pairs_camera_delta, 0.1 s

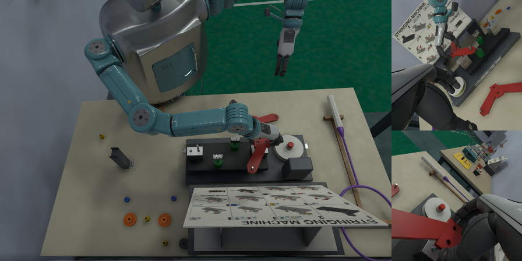R 238 40 841, 9 47 88, 100 -3 -8, 52, tips 15 11 124, 24 79 125, 6 79 125. L 318 -251 906, 9 47 88, 15 -88 45, 70, tips 15 -4 125, 24 -89 125, 6 -89 126. Base. Camera 972, -9 -47 -88

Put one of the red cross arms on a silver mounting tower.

R: position x=+0 y=+1 z=+2 rotation rx=+0.0 ry=-0.1 rz=+0.0 grip=-15 thumb thumb_x=+1 thumb_y=+25 thumb_z=-4 index index_x=-1 index_y=-12 index_z=-2 middle middle_x=+0 middle_y=-12 middle_z=-3 | L: position x=+0 y=+0 z=+0 thumb thumb_x=+0 thumb_y=+0 thumb_z=+0 index index_x=+0 index_y=+0 index_z=+0 middle middle_x=+0 middle_y=+0 middle_z=+0 | base forward=+0 left=+0 turn_left=+0.0
